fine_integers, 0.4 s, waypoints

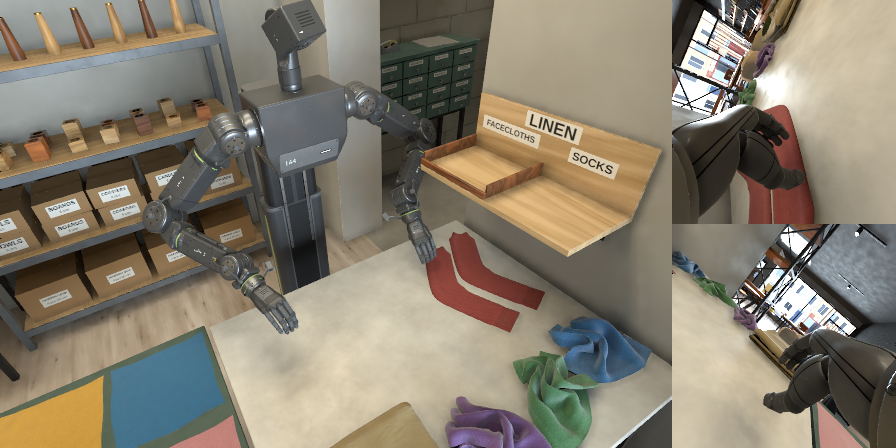R 462 -258 121, 48 16 -86, 84 22 50, 42, tips 12 12 105, 18 66 105, 4 67 105, -10 67 102, -23 69 92. L 372 239 45, 18 21 -96, -92 37 -9, 43, tips 12 -11 105, 18 -67 105, 3 -67 106, -11 -68 102, -23 -70 92. Base. Camera 1139 -428 907, -73 35 -58, 48 87 -8
46151,-25835,12128,16910,22082,6225,4175,1245,1219,10461,1767,6636,10533,351,6671,10531,-1030,6723,10245,-2323,6853,9215,37176,23931,4537,-16227,23683,1015,4316,1220,-1146,10472,1779,-6735,10547,309,-6709,10557,-1054,-6767,10209,-2330,-6972,9218,0,0,0

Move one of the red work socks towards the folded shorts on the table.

46147,-25812,12140,16910,22081,6217,4195,1258,1198,10462,1762,6702,10531,355,6676,10528,-1027,6740,10247,-2317,6871,9213,36039,31714,2577,-14674,24498,2409,4308,1223,-1125,10472,1776,-6753,10548,312,-6720,10557,-1049,-6702,10213,-2320,-6887,9216,7,-3,-1
